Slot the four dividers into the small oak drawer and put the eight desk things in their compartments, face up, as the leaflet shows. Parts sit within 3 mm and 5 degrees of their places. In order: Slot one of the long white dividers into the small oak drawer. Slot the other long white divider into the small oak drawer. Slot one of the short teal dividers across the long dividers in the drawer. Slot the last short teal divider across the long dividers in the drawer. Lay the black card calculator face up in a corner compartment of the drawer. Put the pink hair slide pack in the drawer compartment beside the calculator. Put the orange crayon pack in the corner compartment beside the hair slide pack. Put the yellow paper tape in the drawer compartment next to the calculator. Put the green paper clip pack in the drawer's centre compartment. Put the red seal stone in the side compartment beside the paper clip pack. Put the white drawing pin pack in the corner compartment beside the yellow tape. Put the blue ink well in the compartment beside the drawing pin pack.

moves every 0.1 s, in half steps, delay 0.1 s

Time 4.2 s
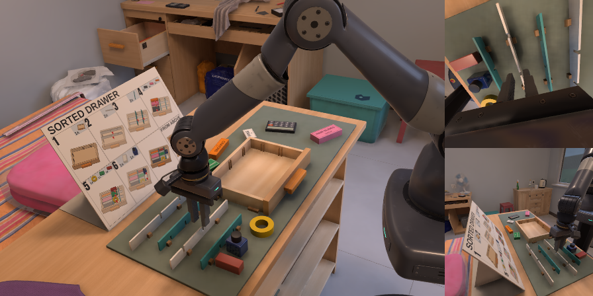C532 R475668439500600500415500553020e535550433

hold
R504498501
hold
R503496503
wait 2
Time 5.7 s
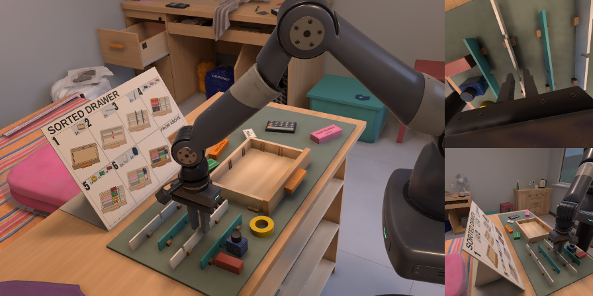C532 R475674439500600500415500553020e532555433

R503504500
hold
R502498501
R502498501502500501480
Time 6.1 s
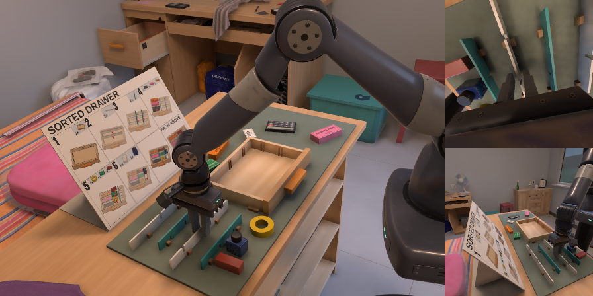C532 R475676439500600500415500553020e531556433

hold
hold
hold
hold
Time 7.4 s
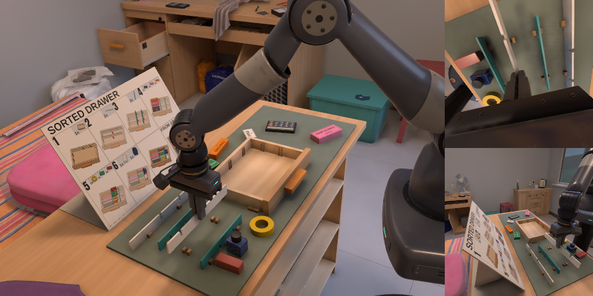C532 R475661439499600501416499555003e538546433

R523484532500550500500
R531494544500568500500
R539498553500580500500
R542498556500588500500
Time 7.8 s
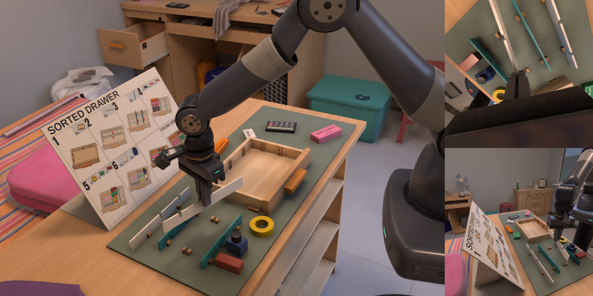C532 R480658446500600501440499580003e541543436

R542498556501592498500
R542498556501592498500
R544498557500590500500
R544498557500590500500
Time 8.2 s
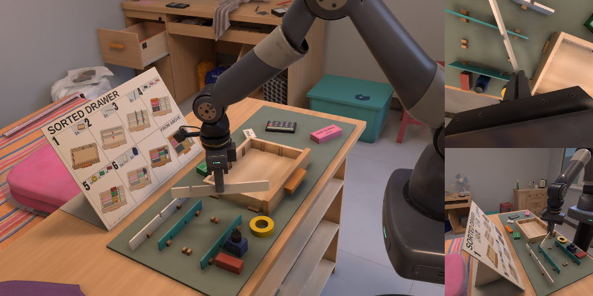C532 R488658458500600501505499600003e546540442

R542498556500592500500
R542500556501592498500
R542498559501592498500
R542498559500592500500
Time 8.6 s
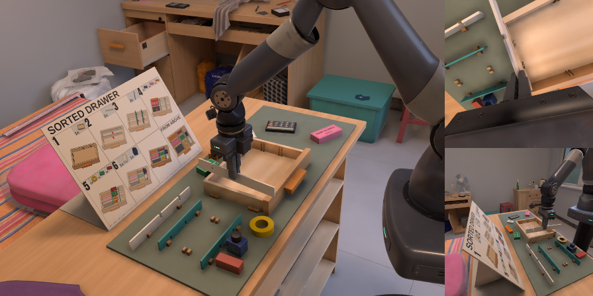C532 R499658472501600500574499567003e551538451

R544498557500592500500
R542498556501592498500
R542498556501590498500
R541500554502588501500
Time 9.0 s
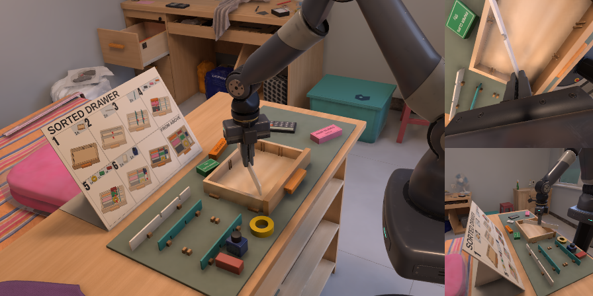C532 R507658483501600500599499512003e555537456

R536504548502578501500
R528510536501560498500
R519522524501540498500
R511530512500520500500
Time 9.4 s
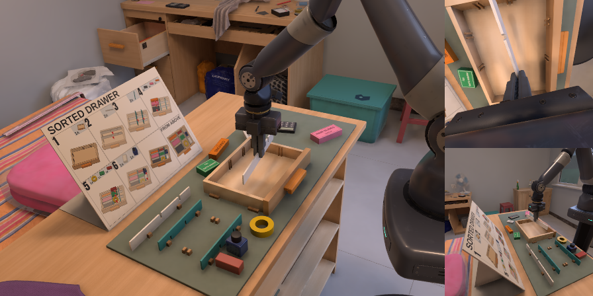C532 R515660494500600500588500452003e558538462

R506526505500508500500
R502516501
R500506500
hold
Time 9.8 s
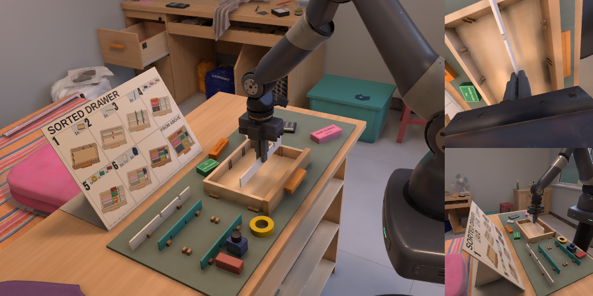C532 R515665495501600500585499447003e556540464

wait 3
R501498498
hold
R501500498
R501500498
hold
R501498498
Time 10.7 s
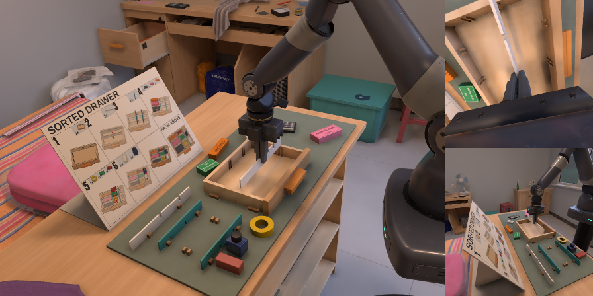C532 R515665495500600500585500447003e556540464

hold
R500502500500500503500
R500504500
R503506500
R502508501
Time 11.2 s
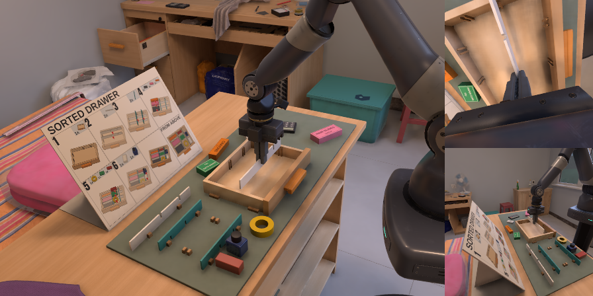C532 R515666495499600500585501447003e556541464

R502510501
R501510498
R501510498
R501508498
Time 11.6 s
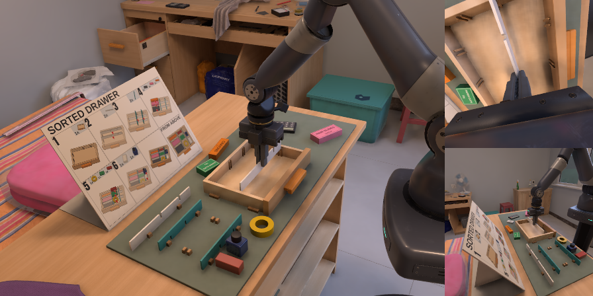C532 R515669495499600500585501447003e555542465

R502508501
R502510501
R501510498
R501510498
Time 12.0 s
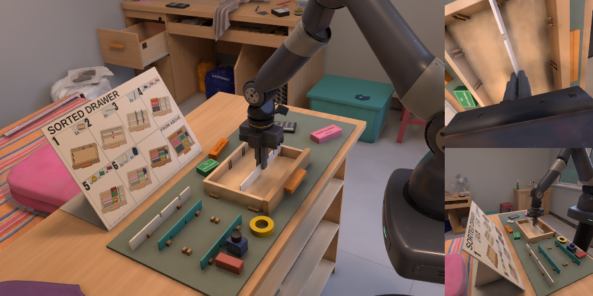C532 R515671495499600500585501447003e554543466

R501510498
R502510501
R502508501
R501508498
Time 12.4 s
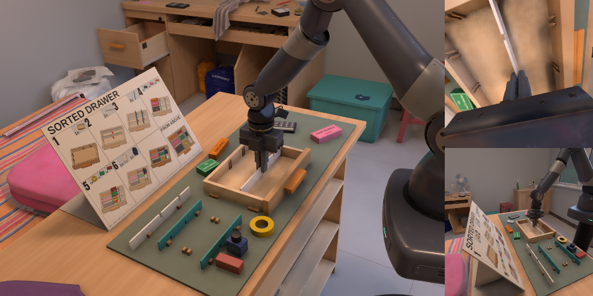C532 R515673495499600500585501447003e553545467

R501510498
R501508498
hold
hold
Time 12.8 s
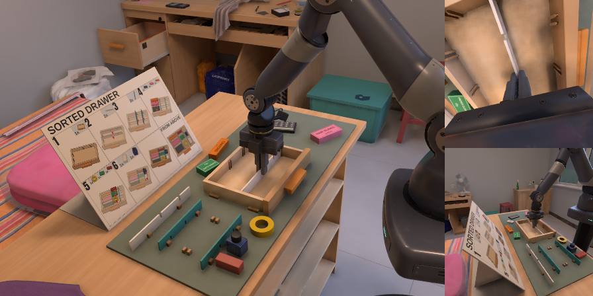C532 R515675495499600500585501447003e552546467

R503500500500500500510
R503500500500500500509
hold
hold
hold
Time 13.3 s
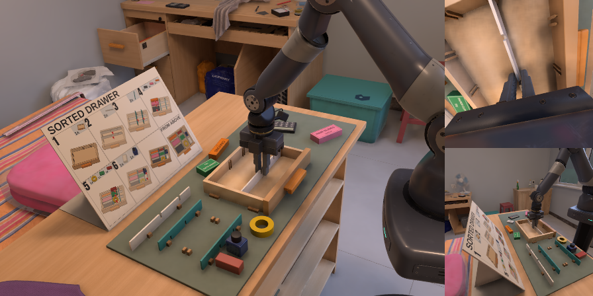C532 R515675495499600500585501447012e552546467

hold
R500490500
R500478500
R501462498
R500452497
R491450495
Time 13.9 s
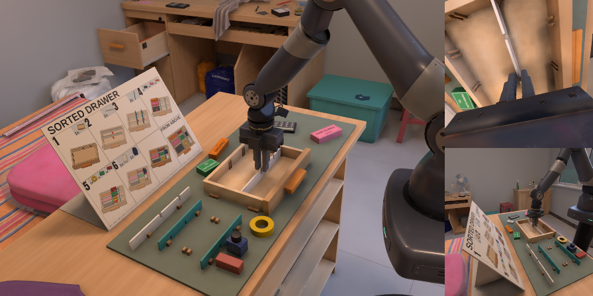C532 R515669495499600500585501447012e555541465

R479460488500500500508
R452476470
R425490453
R402498440
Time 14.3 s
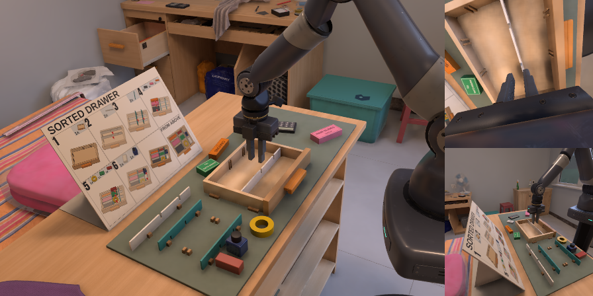C532 R510662492499600500585501447020e555540461

R390500432
R381500427
R379500426
R381500425
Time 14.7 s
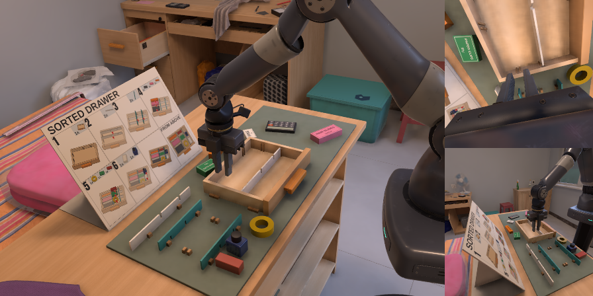C532 R482662475500600501585500447020e540550451

R384500427
R393500435
R407502443
R435512459
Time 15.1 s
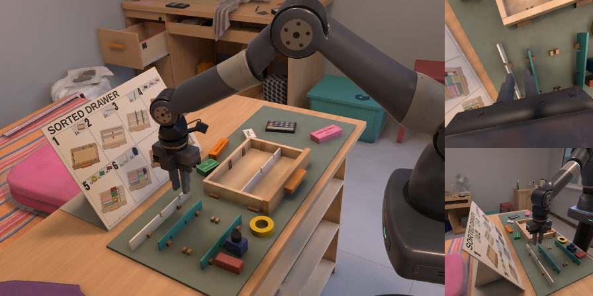C532 R457662460500600501585500447020e528564443

R461520475
R482520490
R496516499
hold
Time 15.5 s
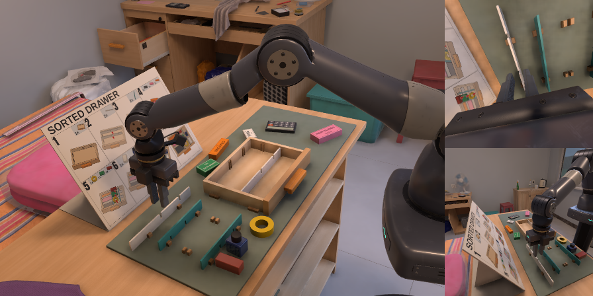C532 R449666455500600500585501447020e524571441

hold
R502498501
hold
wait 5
R502502501
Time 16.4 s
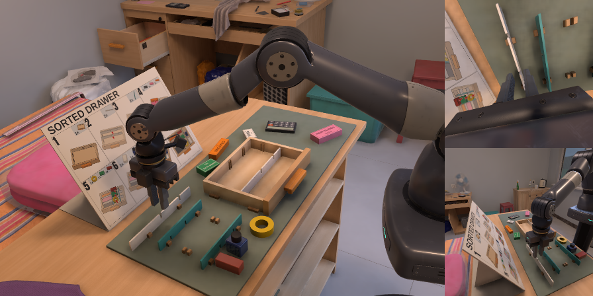C532 R449667455499600500585501447020e524571441

R502508501
R503518500
R503526500
R503530500
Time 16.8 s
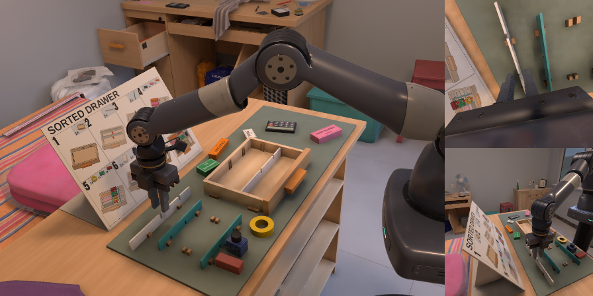C532 R449670455499600500585501447020e523572441

R502528501
R502520501
R502512501
hold
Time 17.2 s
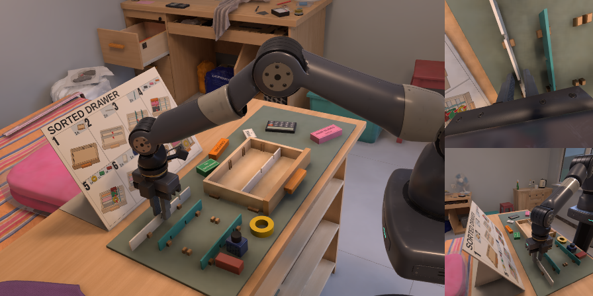C532 R449675455499600500585501447020e522576442

hold
R503498500500500500480
hold
hold
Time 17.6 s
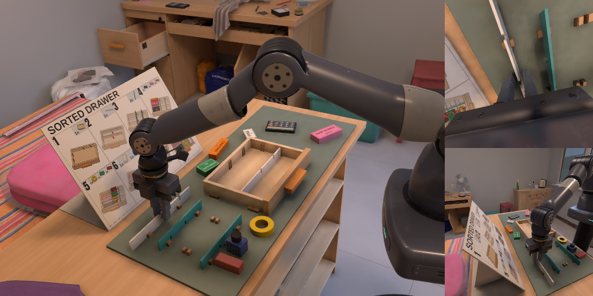C532 R449676455499600500585501447014e522576442

hold
hold
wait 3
R500490500
R500480500
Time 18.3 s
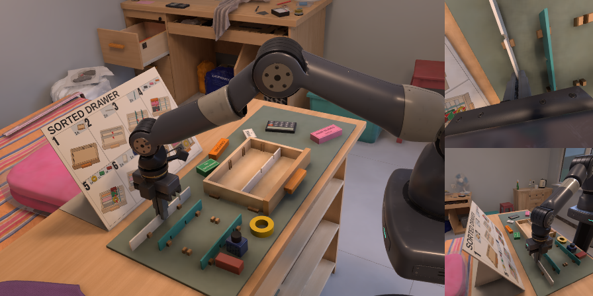C532 R449676455499600500585501447003e522576442

R502462501
R503448500
R503442500
R503442503
